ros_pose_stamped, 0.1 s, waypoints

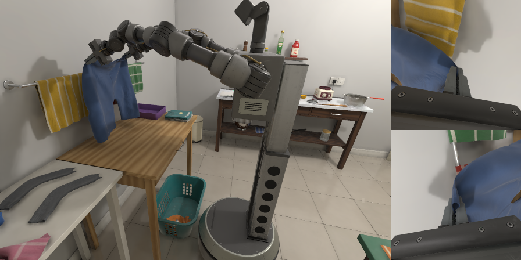R 876 -234 610, 88 -2 -47, -47 1 -88, 3. L 884 96 609, 88 -2 -47, 47 -1 88, 3. Base. Camera 129 993 714, 18 -89 -42, -98 -21 2
right_pose: {position: {x: 0.8763, y: -0.2344, z: 0.6102}, orientation: {x: -0.600, y: 0.612, z: -0.367, w: 0.360}}
right_gripper: {position: 0.0032}
left_pose: {position: {x: 0.8840, y: 0.0964, z: 0.6093}, orientation: {x: 0.614, y: 0.600, z: 0.358, w: 0.367}}
left_gripper: {position: 0.0031}
base: {forward: 0.0000, left: 0.0000, turn_left: 0.000}

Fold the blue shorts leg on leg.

right_pose: {position: {x: 0.8257, y: -0.2332, z: 0.5631}, orientation: {x: -0.602, y: 0.613, z: -0.367, w: 0.356}}
right_gripper: {position: 0.0002}
left_pose: {position: {x: 0.8334, y: 0.0982, z: 0.5623}, orientation: {x: 0.615, y: 0.602, z: 0.355, w: 0.365}}
left_gripper: {position: 0.0004}
base: {forward: 0.0004, left: 0.0000, turn_left: -0.001}
